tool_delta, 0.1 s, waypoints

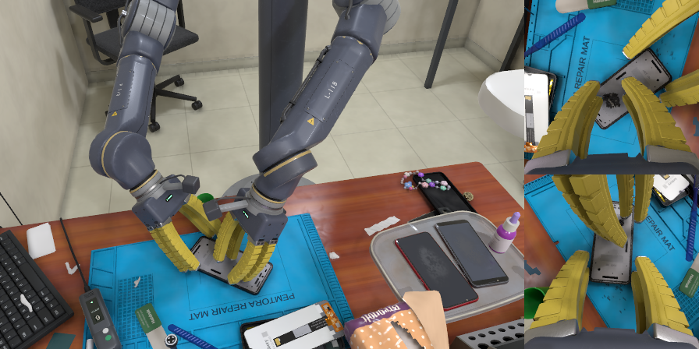R -112 647 498, 58 77 -28, -44 0 -90, 71. L -56 642 453, -39 89 -23, -52 0 86, 33. Camera 669, 0 67 74, 100 0 0

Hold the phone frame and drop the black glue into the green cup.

R500500500500500501497 L497499506500500500499
